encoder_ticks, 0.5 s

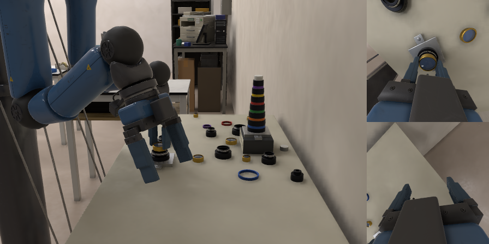R joints 30 -8 132 0 -100 0, 395 -398 207, 36 -21 -91, -50 -87 0, 94. L joints -28 -15 115 0 -101 82, 312 94 63, -1 0 -100, 81 -59 -1, 45. Torso joints 760. Base. Camera 468 -1015 480, -7 95 -30, 100 7 -1
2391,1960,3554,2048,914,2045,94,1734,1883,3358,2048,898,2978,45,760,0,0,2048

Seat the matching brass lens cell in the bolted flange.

2391,1960,3554,2049,914,2045,94,1732,1875,3345,2048,926,2981,35,760,0,0,2048
